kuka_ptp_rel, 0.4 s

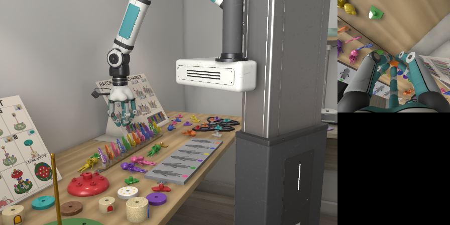R joints -36 41 113 0 26 109, 444 279 115, 0 0 -100, 29 -96 0, 21, tips 0 -19 147, 18 -6 147, 11 15 147, -11 15 147, -18 -6 146. Torso joints 765. Base. Camera -652 801 407, 81 -55 -21, -57 -82 -2

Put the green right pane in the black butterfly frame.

PTP_REL {A1 -9.28, A2 11.11, A3 -13.40, A4 -0.79, A5 2.42, A6 8.19}
GRIP(21.6)
